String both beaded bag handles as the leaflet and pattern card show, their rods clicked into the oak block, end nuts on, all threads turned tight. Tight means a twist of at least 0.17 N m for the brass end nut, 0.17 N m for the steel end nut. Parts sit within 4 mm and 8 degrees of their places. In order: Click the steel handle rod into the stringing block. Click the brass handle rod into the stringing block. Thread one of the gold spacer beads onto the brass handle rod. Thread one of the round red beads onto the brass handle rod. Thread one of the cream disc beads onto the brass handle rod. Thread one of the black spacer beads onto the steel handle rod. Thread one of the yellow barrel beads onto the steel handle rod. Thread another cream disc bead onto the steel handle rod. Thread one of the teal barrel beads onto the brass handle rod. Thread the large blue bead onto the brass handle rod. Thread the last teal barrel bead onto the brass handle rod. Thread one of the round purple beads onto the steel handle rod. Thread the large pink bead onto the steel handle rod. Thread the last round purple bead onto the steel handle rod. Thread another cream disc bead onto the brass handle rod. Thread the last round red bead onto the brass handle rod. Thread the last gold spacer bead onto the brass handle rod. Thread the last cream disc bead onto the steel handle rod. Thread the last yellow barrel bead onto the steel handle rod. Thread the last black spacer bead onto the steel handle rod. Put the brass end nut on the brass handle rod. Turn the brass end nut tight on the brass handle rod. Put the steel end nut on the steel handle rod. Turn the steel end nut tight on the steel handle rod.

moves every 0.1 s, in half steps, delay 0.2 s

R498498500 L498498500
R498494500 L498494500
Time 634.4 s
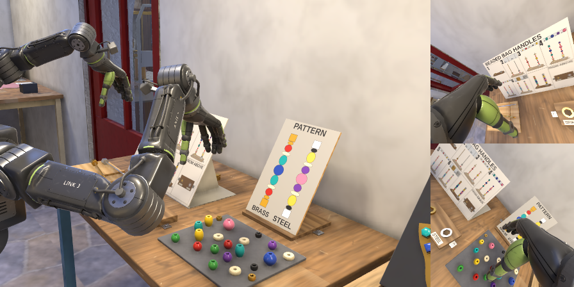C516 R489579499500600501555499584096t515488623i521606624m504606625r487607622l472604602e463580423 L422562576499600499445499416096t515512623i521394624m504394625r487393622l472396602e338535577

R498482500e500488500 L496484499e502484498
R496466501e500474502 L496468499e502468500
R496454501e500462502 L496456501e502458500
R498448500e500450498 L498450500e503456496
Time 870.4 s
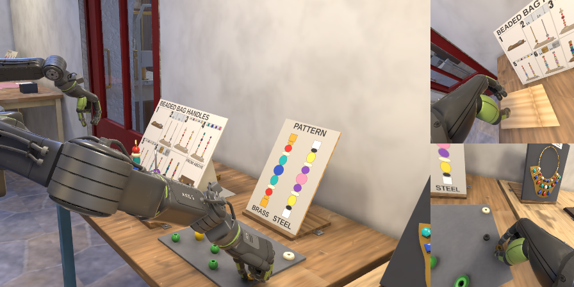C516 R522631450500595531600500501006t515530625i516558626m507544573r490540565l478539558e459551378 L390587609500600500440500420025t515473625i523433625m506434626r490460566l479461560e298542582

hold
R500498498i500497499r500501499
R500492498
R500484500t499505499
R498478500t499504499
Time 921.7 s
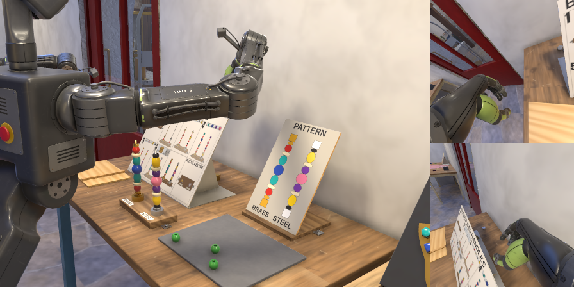C516 R506554594450586512523500597020t515522624i516572625m506544574r491540566l479539560e514541494 L381587649500600500464500407025t515473625i523433625m506434626r490460566l479461560e299541598

B509500508
hold
hold
hold
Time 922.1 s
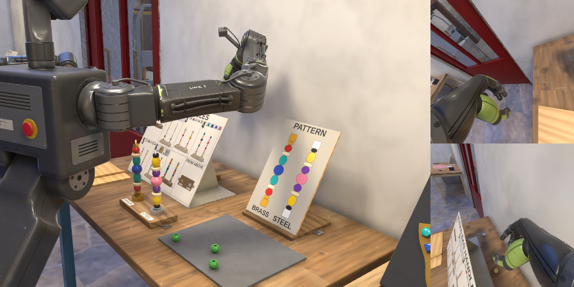C516 R505554608449586509518500598020t515522624i516572625m506544574r491540566l479539560e519541508 L378587657500600500469500405025t515473625i523433625m506434626r490460566l479461560e299541601

hold
hold
hold
hold
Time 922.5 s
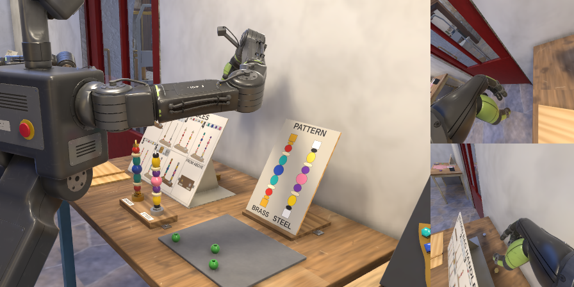C516 R505553607449586510518500598020t515522624i516572625m506544574r491540566l479539560e518541509 L378587656500600500469500405025t515473625i523433625m506434626r490460566l479461560e299541601

hold
hold
R500512498
R502530498
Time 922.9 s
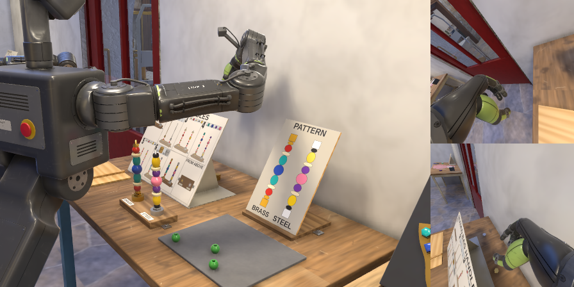C516 R505553608449586509518500598020t515522624i516572625m506544574r491540566l479539560e518541509 L378587656500600500469500405025t515473625i523433625m506434626r490460566l479461560e299542601

R504556497500498502500
R504576497
R503590496500496502500
R503590496501496504500
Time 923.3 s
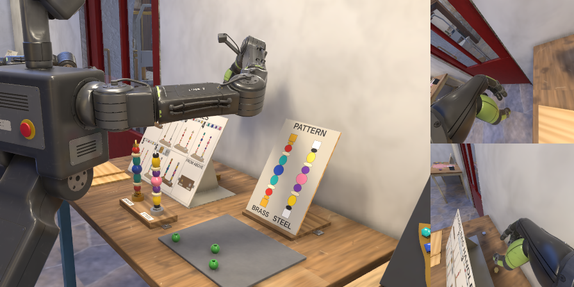C516 R505560608449585509518500598020t515522624i516572625m506544574r491540566l479539560e519545508 L378587657500600500469500405025t515473625i523433625m506434626r490460566l479461560e299541601

R504592497501496508500e499540494
R502588500503496510500e497538496
R502586500502496512500
R502586500502494512500
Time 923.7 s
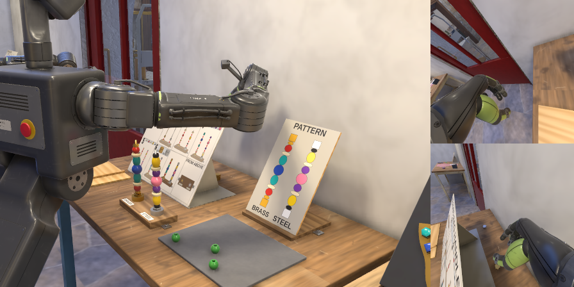C516 R506581608445583508515500599020t515522624i516572625m506544574r491540566l479539560e519554505 L378587656500600500469500405025t515473625i523433625m506434626r490460566l479461560e299541601

R504578503503496510500
R504574503
R504568501500498500500
R504562501499498496500
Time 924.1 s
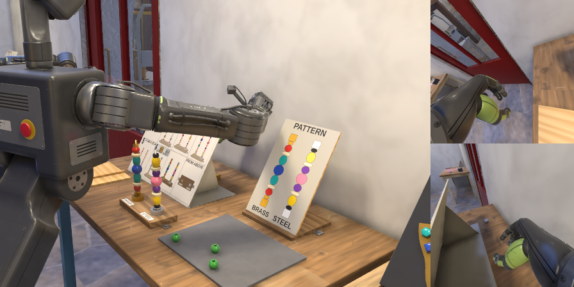C516 R507600608438578507511500599020t515522624i516572625m506544574r491540566l479539560e518564507 L378587656500600500469500405025t515473625i523433625m506434626r490460566l479461560e299542601

R502554500499496490500
R497550496500492484500
R495544495500492482500e497504508
R496538497500492484500
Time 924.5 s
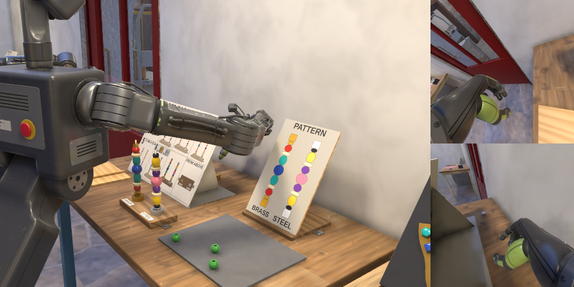C516 R508614609440580505509500600020t515522624i516572625m506544574r491540566l479539560e515570510 L378587656500600500469500405025t515473625i523433625m506434626r490460566l479461560e299542601

R497526496498494488500
R499518496499496490500
R500506498
hold
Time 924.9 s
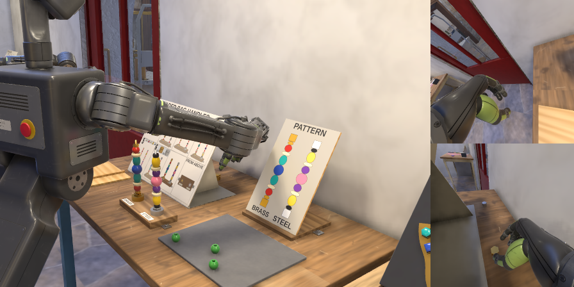C516 R507624608450586501503500600020t515522624i516572625m506544574r491540566l479539560e514572511 L378587656500600500469500405025t515473625i523433625m506434626r490460566l479461560e299541601

hold
R496502497
R492510497
R490518497
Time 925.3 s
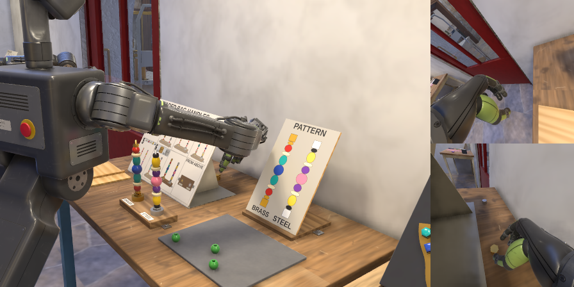C516 R507625608452588501502500600020t515522624i516572625m506544574r491540566l479539560e514572511 L378587656500600500469500405025t515473625i523433625m506434626r490460566l479461560e299541601

R488524500500498500500
R490524499
R494522499
R498514498
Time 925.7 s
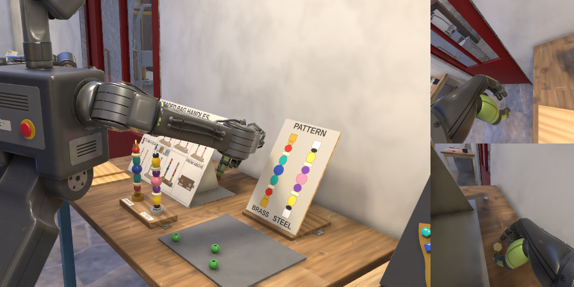C516 R505630608452588500501500600020t515522624i516572625m506544574r491540566l479539560e513574511 L378587656500600500469500405025t515473625i523433625m506434626r490460566l479461560e299541601

R498506498
R500502498
hold
hold
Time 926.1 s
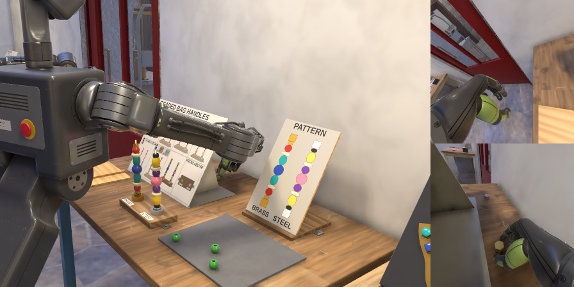C516 R505633608452588500501500600020t515522624i516572625m506544574r491540566l479539560e512576512 L378587656500600500469500405025t515473625i523433625m506434626r490460566l479461560e299541601

hold
Rt500505500i499496500
hold
Rt500505500i500496500
Rt500504500i500496500
Rt500504500i500496500
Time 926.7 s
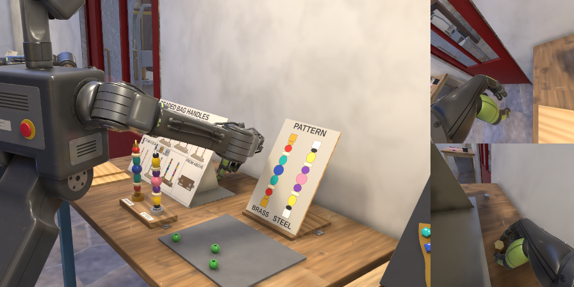C516 R505633608452588500501500600016t515526624i515569625m506544574r491540566l479539560e512576512 L378587656500600500469500405025t515473625i523433625m506434626r490460566l479461560e299541601

Rt500504500i500496500
Rt500504500i500495500
Rt500500499i500499500
Rt501505498i501495498m500500499l500500499
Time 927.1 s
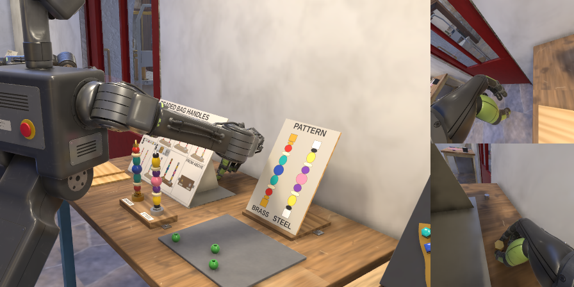C516 R505633608452588500501500600009t515530625i515565626m506544574r491540566l479539560e512576512 L378587656500600500469500405025t515473625i523433625m506434626r490460566l479461560e299541601

Rt501511497i502490497m500500497r500500497l500500497
Rt501515496i502487496
Rt501514496m500500497r500500497l501500497
Rm500500497r499500497l501500498
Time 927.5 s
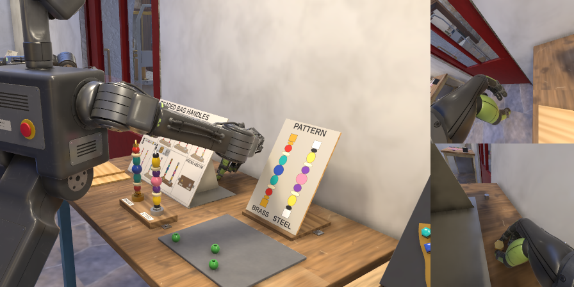C516 R505633608452588500501500600007t515531624i516564625m506544572r491540564l479539558e512576512 L378587656500600500469500405025t515473625i523433625m506434626r490460566l479461560e299541601

Rm500500497l501500498
Ri502487496m500500497r500500497l500500498
hold
Rm500500497r500501497l500500498
Lt500501500i500498501m500501499
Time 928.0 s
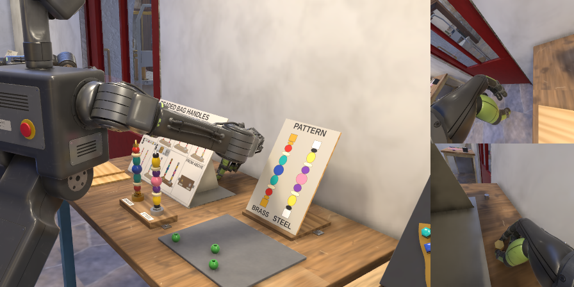C516 R505633608452588500501500600007t515532624i516564625m506544568r490540560l479539554e512576512 L378587656500600500469500405025t515473625i523433625m506434626r490460566l479461560e299541601

Rm500500497l500501498 Lt500509502i499489503m500508494
Lt500523502i497475502m499521476
Rm500501498r500501499 Lt501533499i495469498m500521461
Lt501529497i495474496m500512461
Rt502512496r500501499l500501499 Li494486496m501502478
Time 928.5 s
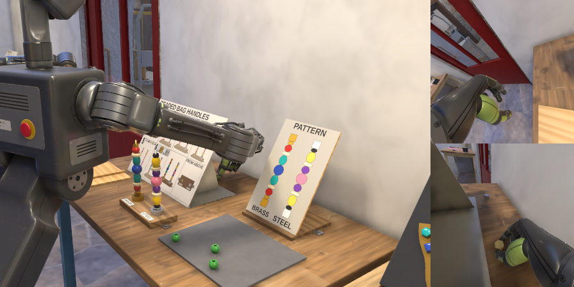C516 R505633608452588500501500600007t515532624i516564625m506544564r490540558l479540552e512576512 L378587656500600500469500405035t514483627i522420628m506445616r490460566l479461560e299541601

Lm501501491
Li498499499m500500495
Rr499501499l500501500 Li500499500
R500496498 Lt499493501i500507502m500499498
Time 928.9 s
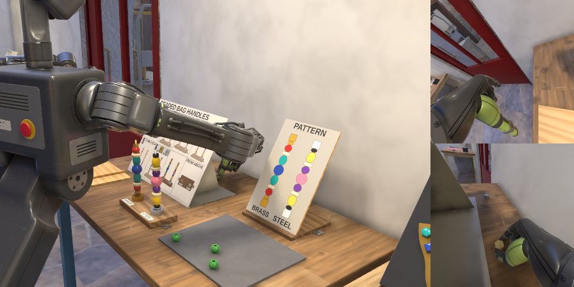C516 R505633608452588500501500600007t515532624i516564625m506545563r490542557l478541551e512576512 L378587656500600500469500405070t516511623i515395624m506457578r490460566l479461560e299541601

R500490498 L492500499500504500500t500484501i500518502
R502482500 L484504500500508500500t500485501i500516501
R504466499500502502500 L470508500500514498500t500488500i500511500
R506452501501504504500 L456512502500522498500t500487500i500511500
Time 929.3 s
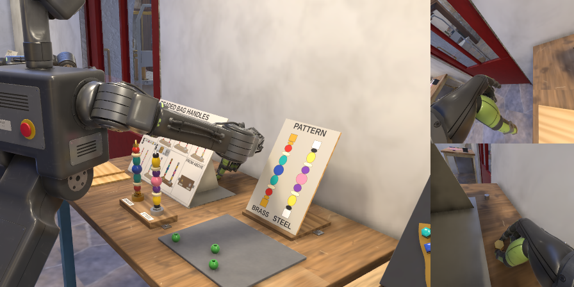C516 R505632608452588500501500600007t516532624i516564625m506545563r490542556l478542551e513576512 L377587657500600500468500405059t515504624i515403626m506457574r490460566l479461560e299542601

R508440501501506510500 L448516503500526498500t500486500i500512500
R510434501502508516500e510476497 L446516505500526498500t500488500i500511500
R510428499500510518500 L446516505498526498500t500501500i500501500
R508422497500510516500 L448518505498528498500t500497499i500505499m500500499r500500499l500500499
